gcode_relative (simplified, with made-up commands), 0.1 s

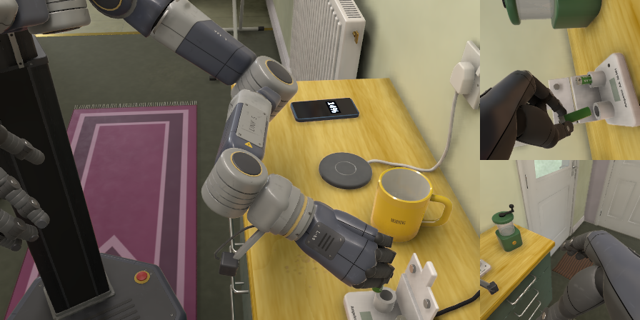R 473 -31 312, 21 56 -80, 97 -21 11, 96, tips 15 -12 123, 21 106 124, 4 106 125, -13 107 122, -28 104 102. L 621 344 104, 7 79 -61, -99 0 -11, 2, tips 17 -34 125, 16 -58 126, 6 -44 66, -10 -42 59, -22 -41 53. Camera 902 -38 660, -66 38 -64, 50 86 0

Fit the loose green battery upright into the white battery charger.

T2 G91 G1 X2.3 Y2.7 Z-2.1 A2.0 B0.9 C-1.2 S0.0
